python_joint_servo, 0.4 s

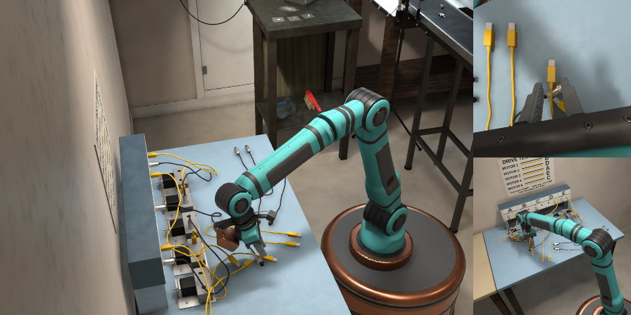R joints -19 14 89 11 94 32, 679 259 58, -35 8 -93, 25 97 -1, 26. Base. Camera 1071 1379 1283, -22 -77 -59, -95 31 -4
arm.servo_j([-0.333, 0.248, 1.560, 0.195, 1.645, 0.567])
arm.gripper.move(0.026)
base.move(0.000, 0.000, 0.000)

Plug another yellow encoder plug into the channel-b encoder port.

arm.servo_j([-0.334, 0.199, 1.616, 0.184, 1.540, 0.709])
